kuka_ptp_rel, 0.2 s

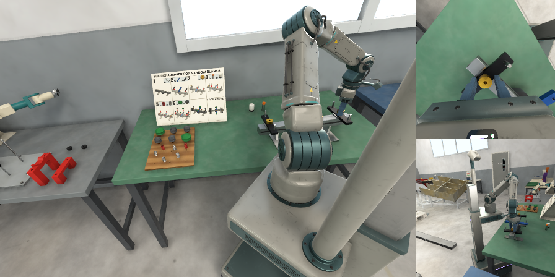R joints 53 47 -55 100 45 58 47, 59 -522 920, 0 0 -100, -14 99 0, 40. Torso joints 514. Base. Camera -33 451 1451, 56 -54 -63, -74 -66 -9

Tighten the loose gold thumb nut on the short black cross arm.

PTP_REL {A1 2.72, A2 -2.36, A3 4.71, A4 0.04, A5 -4.09, A6 -2.28, A7 -19.97}
